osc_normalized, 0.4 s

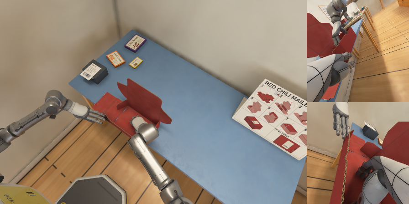R 592 -5 820, -1 -3 -100, 38 92 -3, 73, tips 11 6 134, 25 96 136, 7 95 135, -11 97 131. L 462 283 793, 5 -10 -99, -43 89 -11, 40, tips 30 -104 101, 29 -155 105, 5 -165 110, -18 -156 105. Base. Camera 367 -247 1828, 38 25 -89, 60 -80 3

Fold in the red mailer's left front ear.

[0.000, 0.000, 0.000, 0.000, 0.000, 0.000, -0.57, 0.000, 0.000, 0.000, 0.000, 0.000, 0.000, -0.001, 0.007, 0.004, 0.000, 0.000, 0.000, 0.301, -0.067, 0.060, 0.125, 0.054, -0.192, 0.23, 0.000, 0.000, 0.000, 0.000, 0.000, 0.000, 0.000, 0.000, 0.000, 0.000, 0.000, 0.000, 0.000, 0.000, 0.000]
